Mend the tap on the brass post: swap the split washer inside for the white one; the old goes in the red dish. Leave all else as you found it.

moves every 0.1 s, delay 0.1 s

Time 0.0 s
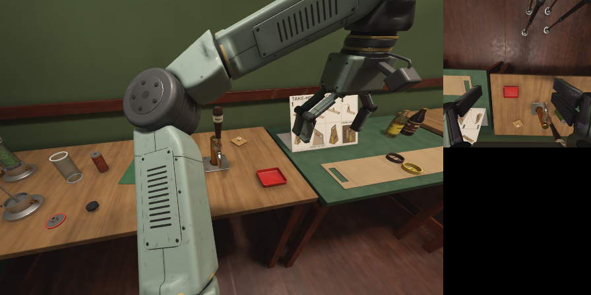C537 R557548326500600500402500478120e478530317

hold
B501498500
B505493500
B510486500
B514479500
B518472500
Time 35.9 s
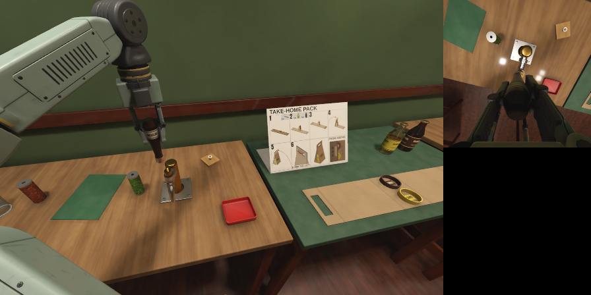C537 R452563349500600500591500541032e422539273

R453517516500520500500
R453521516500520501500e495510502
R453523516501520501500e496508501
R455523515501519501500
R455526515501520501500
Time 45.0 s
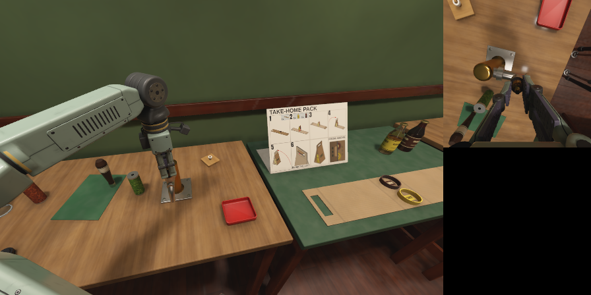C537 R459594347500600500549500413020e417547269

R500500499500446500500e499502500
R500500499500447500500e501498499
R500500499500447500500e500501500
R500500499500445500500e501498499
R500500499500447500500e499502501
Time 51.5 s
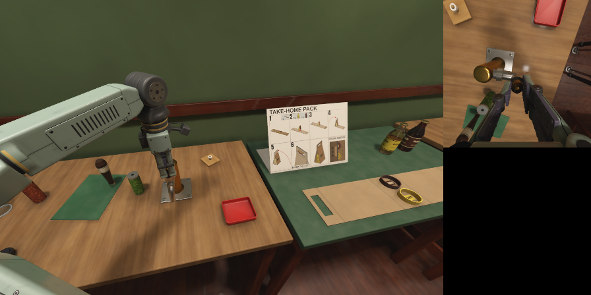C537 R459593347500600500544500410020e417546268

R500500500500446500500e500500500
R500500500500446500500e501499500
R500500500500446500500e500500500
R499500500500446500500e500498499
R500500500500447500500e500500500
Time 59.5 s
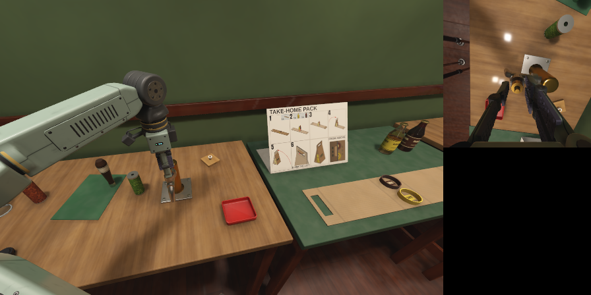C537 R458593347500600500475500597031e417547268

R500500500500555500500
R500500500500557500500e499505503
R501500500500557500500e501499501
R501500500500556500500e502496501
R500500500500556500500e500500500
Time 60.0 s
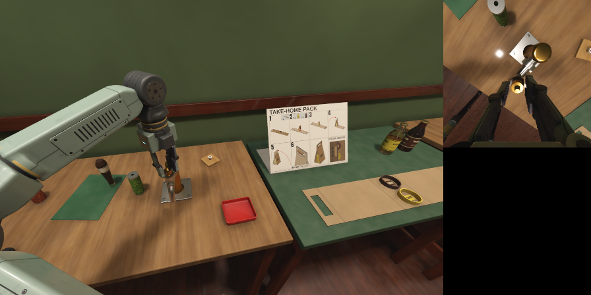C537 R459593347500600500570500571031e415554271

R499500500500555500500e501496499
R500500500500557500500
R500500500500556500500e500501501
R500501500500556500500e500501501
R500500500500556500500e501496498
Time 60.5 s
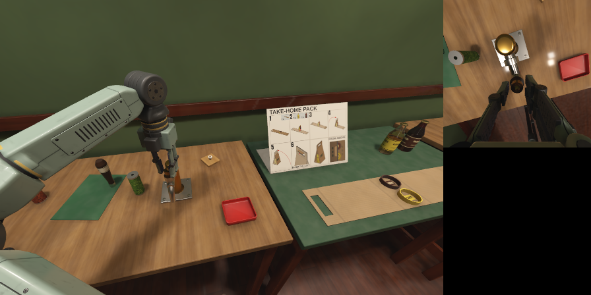C537 R458593347500600499598500478031e415555272

R500500500500556500500e500501501
R500500500500555500500e500498498
R500500500500556500500e499502500
R500500500500555500500e500498498
R500500500500556500500e499502500
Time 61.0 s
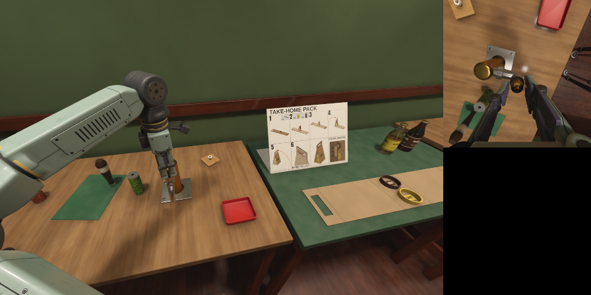C537 R458593347500600500532500405031e415554272

R500500500500557500500e500501500
R500500500500557500500e499503500
R500500500500557500500e500498498
R500500500500556500500e500499500
R500500500500556500500e500498498
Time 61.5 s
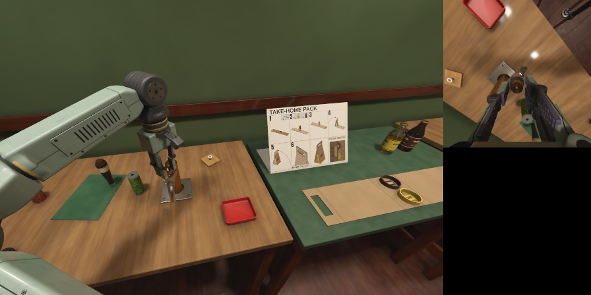C537 R459593347500600501436500423031e415555271

R500500500500556500500e500501500
R500500500500555500500
R500500500500555500500e500502502
R500500500500552500469e501498501
R500499500500533500500
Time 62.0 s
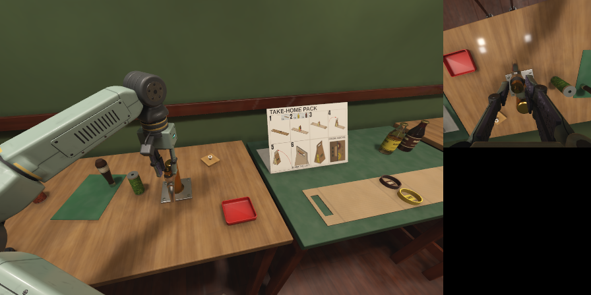C537 R458593347500600500401500514031e414556272

R500500500500509500500
R500500500500479500500
R500500500500456501500
R500500500500446500500
R500500500500444500500e507477491
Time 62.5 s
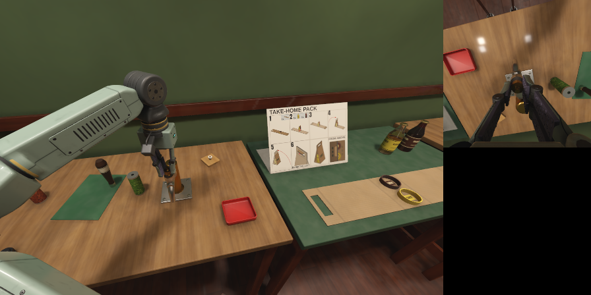C537 R459593347500600500400500493020e415553271

R500500500500443500500
R500500500500443500500e503491498
R499500500500443500500e501497500
R499500500500445500500e500500501
R499500500500444500500e500503502
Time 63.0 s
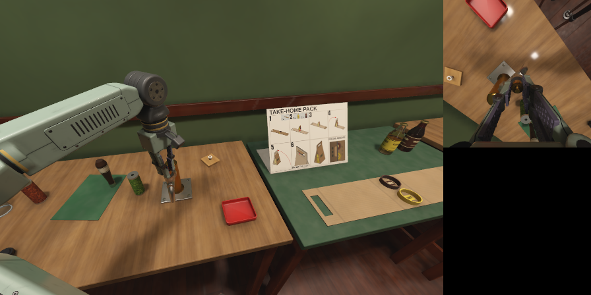C537 R459593347500600501454501411020e417546268

R499500500500442500500e500501501
R499500500500444500500e500500500
R499500500500443500500e500498498
R499500499500444500500e499503501
R499499499500445500500
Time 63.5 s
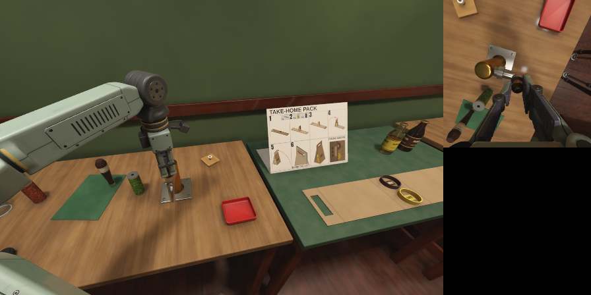C537 R458593347500600500554500416020e417546268

R500499499500444500500e500500500
R500499499500443500500e500501501
R500498499500444500500e499503501
R500498499500448500500
R500499500500467500500
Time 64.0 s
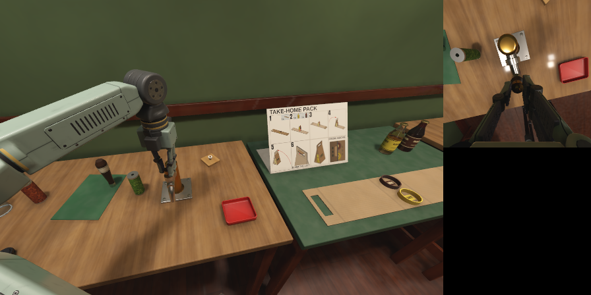C537 R458592347500600500600500501020e417546268

hold
R500500500
hold
hold
R500498500
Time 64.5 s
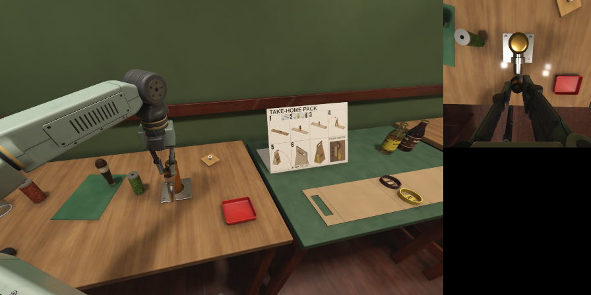C537 R458592347500600500598500521020e418544267

R500495500500501500500
R500491500500508500500
R500487500500515500500
R500485500500518500500
R499485500500519500500
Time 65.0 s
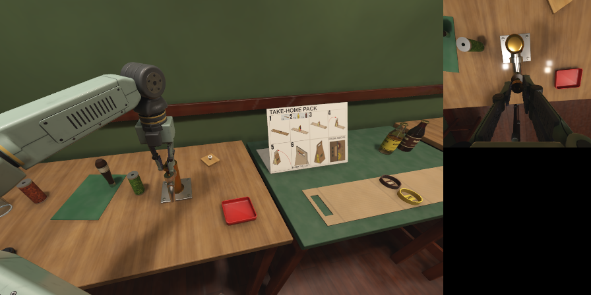C537 R458588347500600500600500507020e418544268

R491488499499519500500
R481491499499518500500
R469498498500519500500
R460505497500519500500
R453510496500519500500
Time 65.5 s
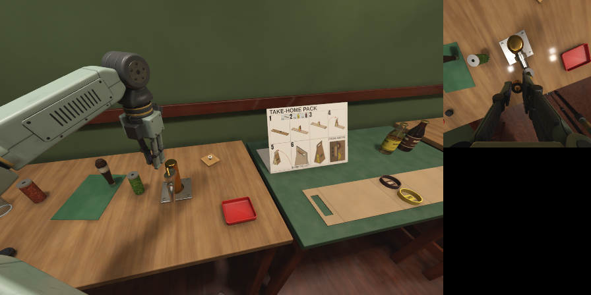C537 R449584347500600500596500473020e416547267

R449514496500519500500e491513483
R450516497500518501500e494506482
R450517496500519501500e494510484
R450519496500519501500e494513488
R450521497500519500500e497506488
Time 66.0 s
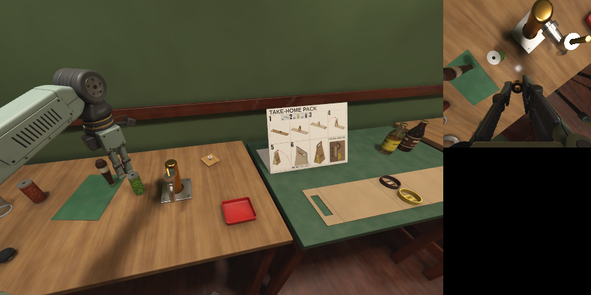C537 R422592345500600500581500441020e412554259

R451521497501519501500e498503490
R452521496501519501500e496511494
R452523497500519501500
R452525497500519500500
R453527497500519500500
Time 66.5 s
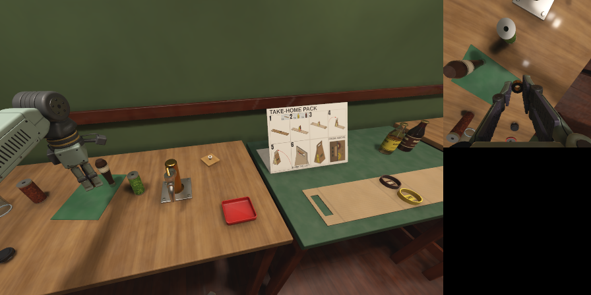C537 R396603343500600500556499417020e410560256

R455528497501519501500
R457530498501519501500
R458533498500520501500
R464534498500520501500
R472533498500519501500
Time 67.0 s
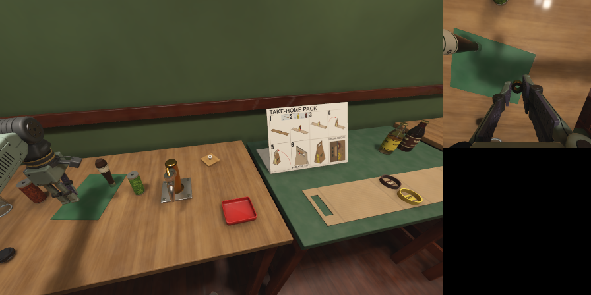C537 R373619341501600500525499403020e408570259

R482529500501519501500
R491523501501519501500
R497519501500519501500
R499515500500517500500
R500512500500511500500
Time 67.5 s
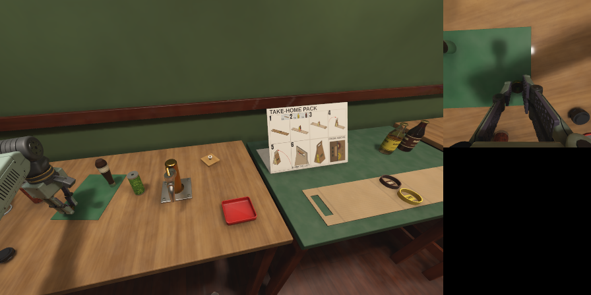C537 R366632341500600500490500400020e408577260

R500509500500504500500
R501506500
R501504500
R500502500
hold
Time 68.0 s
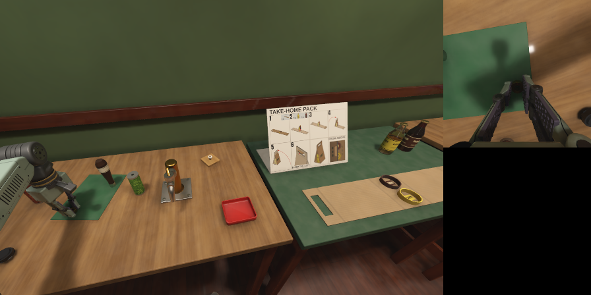C537 R366636341500600500484500401020e407579260

hold
R500500500
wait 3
R500501500500500500511
hold
hold
R500500501
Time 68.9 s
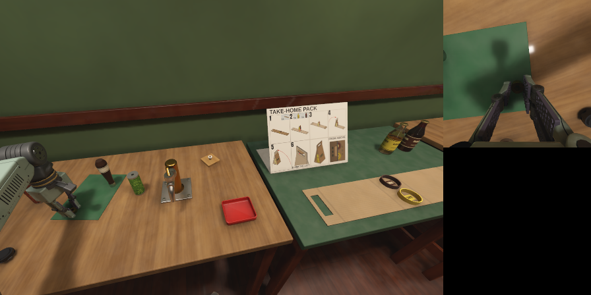C537 R366636341500600500484500401027e407579260

hold
hold
R500499500500502500500
R500496500500508500500
R500492500500513500500
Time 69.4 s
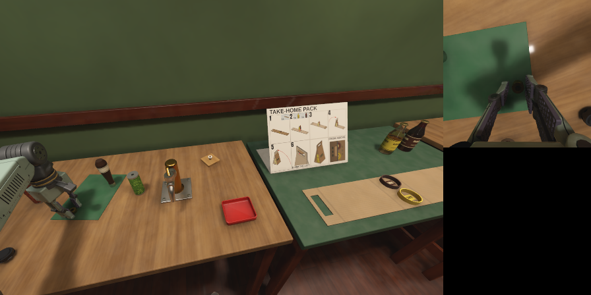C537 R366636341500600500482500402031e408579260

R500487500500515500500
R501483500500514500514
R504478500500515500500
R510474500500515500500
R519469501500515500500
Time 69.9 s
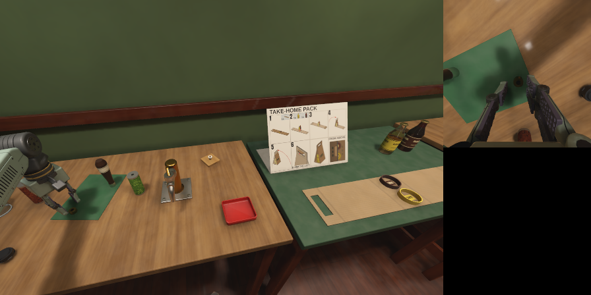C537 R368627341500600500456500410040e408575260

R527467502500514500500
R535465503500514500500
R541466503500514499500
R545467503499515499500
R546470504499515500500e504481497
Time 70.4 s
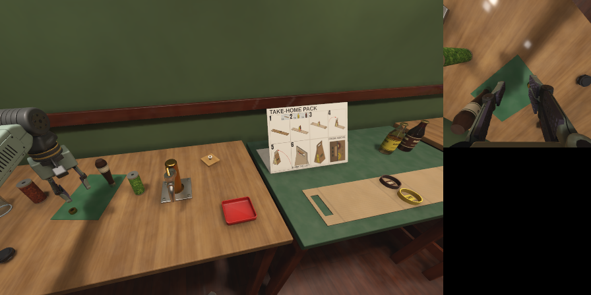C537 R385609342500600501434500425045e408567256

R547473504500515499500e506474497
R548474504500514499500
R548475503500514499500
R550476504500515499500
R551478504500515499500
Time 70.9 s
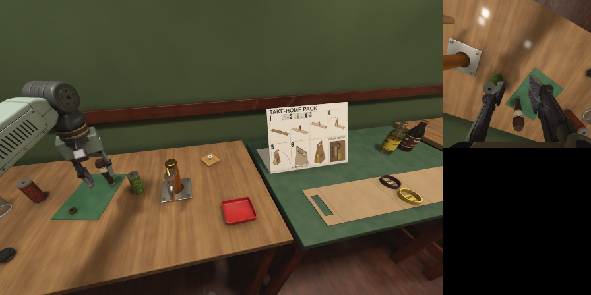C537 R410595344499600501416500445045e411556255

R552479504499515499500
R551480504499514499500
R551482505500515499500
R553484504500515499500
R551488504500514499500e508489517
